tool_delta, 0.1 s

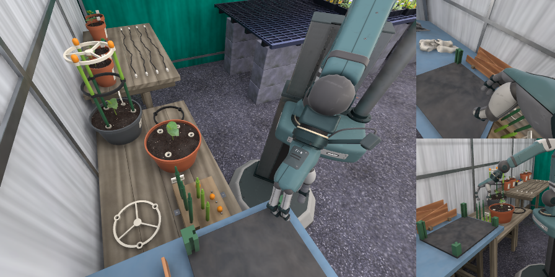R 184 422 188, 18 95 -26, -82 0 -57, 42, tips 15 18 124, 24 75 126, 6 76 125. Base. Camera 813, 1 74 67, 100 -1 0

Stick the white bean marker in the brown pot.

R451515490494505518501t500500500i500500500m500500500 B500500500
